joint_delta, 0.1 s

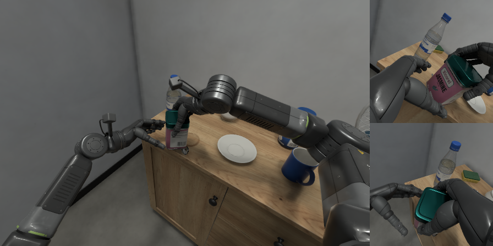R joints 77 63 -60 117 57 -73 82, 542 -243 133, 16 39 -91, 93 -37 0, 74, tips 15 -1 125, 21 88 125, 4 88 125, -13 89 122, -28 85 110. L joints 57 -1 -44 68 78 -44 32, 559 -204 86, -35 -87 -34, -93 38 0, 96, tips 15 12 123, 21 -106 124, 4 -106 125, -13 -107 122, -28 -104 102. Torso joints 204. Camera 140 -45 500, 67 -40 -63, -47 -88 6

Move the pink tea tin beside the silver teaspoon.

R501500500500500499500485t499536500i500474498m500486498r500492500l501497501 L500497498500496502504500t500498500i500503501m500503500r500502500l500502501
